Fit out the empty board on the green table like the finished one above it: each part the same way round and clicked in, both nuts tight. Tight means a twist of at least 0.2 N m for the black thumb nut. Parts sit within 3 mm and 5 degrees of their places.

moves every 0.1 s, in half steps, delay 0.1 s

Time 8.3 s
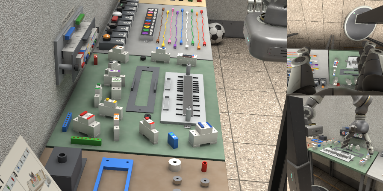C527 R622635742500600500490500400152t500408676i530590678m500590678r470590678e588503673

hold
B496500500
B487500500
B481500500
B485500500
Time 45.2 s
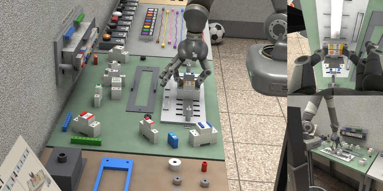C527 R547682653498600500400498509042t500467675i530599675m500531678r470607671e589523643

Rt500497500
Rt500499500
Rt500499500i500508495m500502500r500506496
Rt500498501i500514491m500503500r500510493
R500498500i500519487r500513490
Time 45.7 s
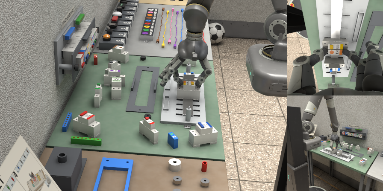C527 R547682653498600500400498509047t500464675i530603673m500534678r470610669e589523643

R500482500t500498501i500515489m500502500r500510492
R500466494500502500500t500495500i500511491m500504500r500508493
R502456468502518500500t500496500i500507494r500505496
R503454444504534498500r500504496
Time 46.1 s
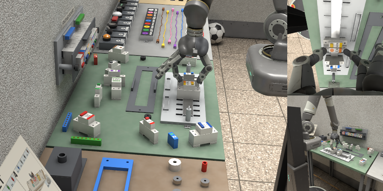C527 R548677652498600500401498512054t500460675i530621660m500538678r470621661e593521640

R503468434506546496500i500503498
R503486436506554496500
R503496440504558496500
R505498442504560496500
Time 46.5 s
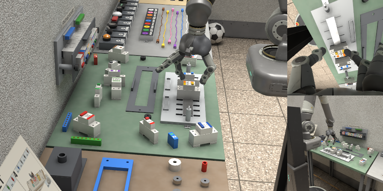C527 R548671638501600505412499547057t500459675i530625656m500539678r470624657e600518630

R505498444504564496500
R503498442504568494500
R503500442504570492500
R503500444502570492500
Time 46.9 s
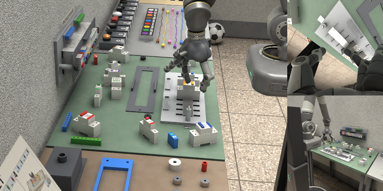C527 R550670625509599507446498584057t500459675i530625657m500539678r470624657e598519626

R503500444500570492500
R503498446500570492500
R503500446498570490500
R503500446496572492500
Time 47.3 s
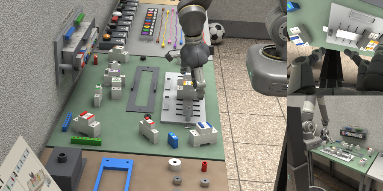C527 R550670611519598500505499600057t500459675i530625657m500539678r470624657e592520623

R505498446496572492500
R505498444494570492500
R505498442494570492500
R505500438494570494500
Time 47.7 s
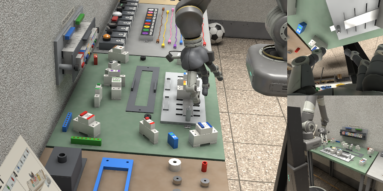C527 R551670600521597488551499586057t500459675i530625657m500539678r470624657e590521622

R505502434492570496500
R508508428490568496500e500500500
R507516430492560496500
R505526448494540500500
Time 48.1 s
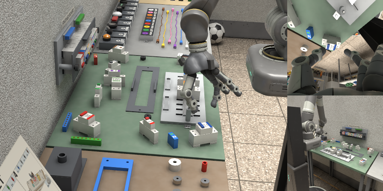C527 R553671582514595473590499543057t500459675i530625657m500539678r470624657e590521620

R506528466496520500500
R503522486498508500500
R500514496
hold
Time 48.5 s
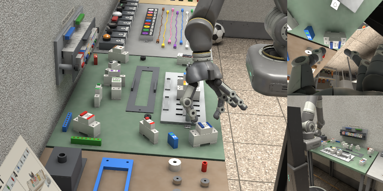C527 R553676577512595470594499534057t500459675i530625657m500539678r470624657e585523619

hold
R498516502
R498534502
R498538502
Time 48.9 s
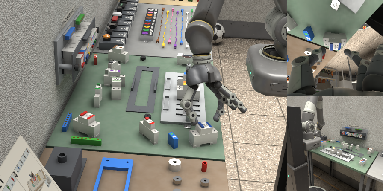C527 R553679577512595470594500534057t500459675i530625657m500539678r470624657e583524620

R500530500t500503500m500496500
R502516500500500502500t500504500
R500506500m500496500
Rt500507499i500498501m500489498r500498502
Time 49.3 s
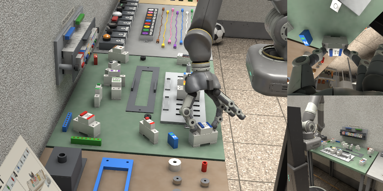C527 R553685577511595470594500535052t500461675i530625657m500536678r470624657e575527620

Rt500502500i500499500m500499500r500501500
Rt500508499i500498501m500488498r500497503
Rt500517496i500495505m500475492r500494505
Rt500529490i500494505m500459482r500492506
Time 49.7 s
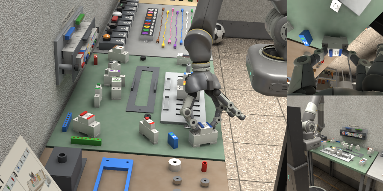C527 R553685577511595470594500535040t500466675i530623658m500529677r470622659e575527620

Rt500531488i500492506m500456479r500493506
Rt500533487i500490507m500455477r500495504
R500492500i500495504m500455478r500497502
R500482500t500532488i500499501r500497502
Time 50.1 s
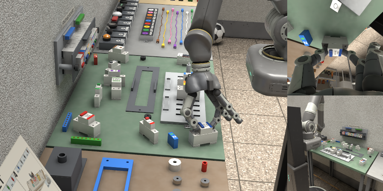C527 R553685577511595470594500535037t500468675i530608670m500528677r470612668e575527620

R502470502i500501499r500497502
R502464502r500497502
R500472500
R500486500i500497502m500454477r500498501
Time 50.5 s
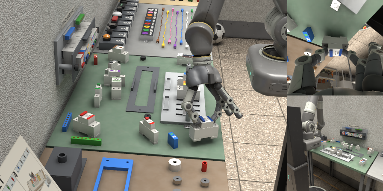C527 R553678578511595470594500534037t500468675i530608670m500528677r470608670e582524620

R498494500i500495503
Rr500498501
Ri500498501r500497502
Ri500498501r500496502
R500496500
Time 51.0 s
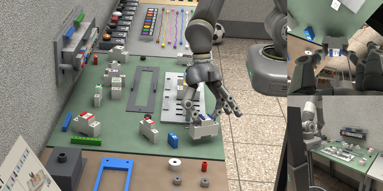C527 R553677578511595470594500535037t500468675i530603673m500528677r470604672e584523619

R500482504500498500500
R499466514500494500500i500498501r500497501
R496454536500476500500
R491450558500454500500i500498501r500496502
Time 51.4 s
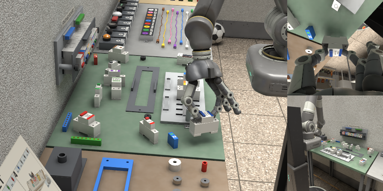C527 R553673579512595470593500537037t500468675i530602674m500528677r470601674e588521620

R487462563500438500500i500498501r500496502
R489476560500430498500
R489486554502428498500
R492490550502428500500
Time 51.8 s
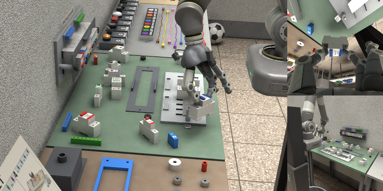C527 R551665592523595477569501572037t500468675i530600675m500528677r470596676e592520622

R494494546500428500500
R494496544500428500500
R494496542502428498500
R494496540502428498500
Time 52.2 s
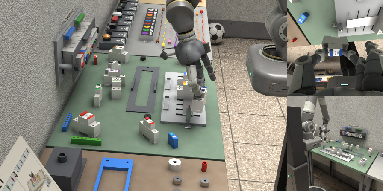C527 R550664603531595493521501598037t500468675i530599675m500528677r470596676e589521623

R494498540500428500500e496502506
R494498542500428500500
R496498544502428500500
R496500542502428500500
